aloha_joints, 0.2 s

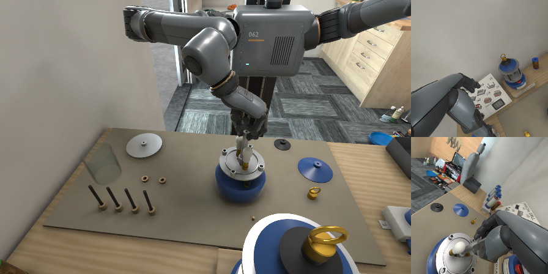R joints 83 73 -68 107 121 -62 -34, 548 -110 227, 0 -1 -100, 12 99 -1, 6, tips 16 35 123, 25 59 124, 6 57 124, -13 41 58. L joints 108 56 -57 66 -99 97 -148, 610 119 500, -1 0 -100, -100 0 1, 96, tips 17 13 122, 29 -106 123, 6 -107 125, -18 -107 121. Torso joints 652. Base. Camera 952 -176 562, -75 -7 -66, -8 100 -2
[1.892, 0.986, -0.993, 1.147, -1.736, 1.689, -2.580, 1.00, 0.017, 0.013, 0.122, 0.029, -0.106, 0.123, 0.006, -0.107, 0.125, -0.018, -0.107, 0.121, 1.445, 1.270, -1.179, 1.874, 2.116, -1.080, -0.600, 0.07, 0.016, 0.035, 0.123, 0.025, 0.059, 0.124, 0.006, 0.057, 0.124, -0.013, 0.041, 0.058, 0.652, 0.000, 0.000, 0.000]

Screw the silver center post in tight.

[1.892, 0.986, -0.993, 1.146, -1.736, 1.689, -2.581, 1.00, 0.017, 0.013, 0.122, 0.029, -0.106, 0.123, 0.006, -0.107, 0.125, -0.018, -0.107, 0.121, 1.490, 1.379, -1.280, 2.084, 1.818, -0.877, -0.025, 0.00, 0.020, 0.053, 0.117, 0.024, 0.051, 0.121, 0.006, 0.049, 0.121, -0.013, 0.042, 0.057, 0.652, 0.000, 0.000, 0.000]
